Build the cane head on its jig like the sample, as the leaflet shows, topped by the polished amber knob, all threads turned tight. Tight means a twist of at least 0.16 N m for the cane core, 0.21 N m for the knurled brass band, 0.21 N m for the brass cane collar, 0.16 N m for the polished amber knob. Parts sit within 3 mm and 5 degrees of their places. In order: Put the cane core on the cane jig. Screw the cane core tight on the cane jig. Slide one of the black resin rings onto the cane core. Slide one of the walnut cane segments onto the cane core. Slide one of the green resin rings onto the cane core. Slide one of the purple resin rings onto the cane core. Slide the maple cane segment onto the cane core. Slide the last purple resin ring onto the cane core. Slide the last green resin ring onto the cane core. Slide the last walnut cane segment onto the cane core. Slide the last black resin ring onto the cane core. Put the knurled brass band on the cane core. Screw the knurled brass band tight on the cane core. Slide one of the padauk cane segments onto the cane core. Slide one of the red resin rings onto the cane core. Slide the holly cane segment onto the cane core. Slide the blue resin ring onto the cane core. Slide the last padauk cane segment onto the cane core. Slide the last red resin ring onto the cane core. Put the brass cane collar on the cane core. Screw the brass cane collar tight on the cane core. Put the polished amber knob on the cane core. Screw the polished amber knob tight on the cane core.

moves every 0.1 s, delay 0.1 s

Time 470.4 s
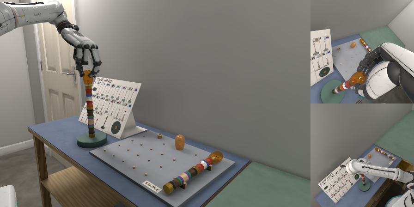C514 R422524493500600500594500465033t521539676i534595678m509592678r485561579l469560572e374491403

R500499500500496500500t500498500i500502500m500502500
R500499499500494500500t500497500i500502500m500502500
R500499498500488500500t500494500i500505500m500507499r500499502l500499502
R500499498501481500500m500508499l500500504
R501498498501473500500t501496500r500497509l500498505
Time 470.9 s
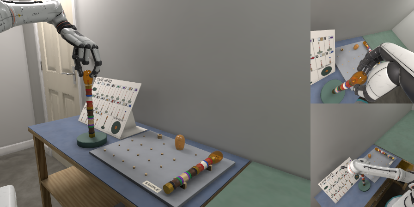C514 R422524494500600499597500476041t521536676i534598678m509597678r485560580l469560573e374490399

R501498498501466500500m500502500r500498506l501497508
R500499498501462501500m500499500r500499504
R500499497502459501500r501498504l501500504
R500498498502458500500r501498504l501500502
R500498498503459500500r500499504l501500502
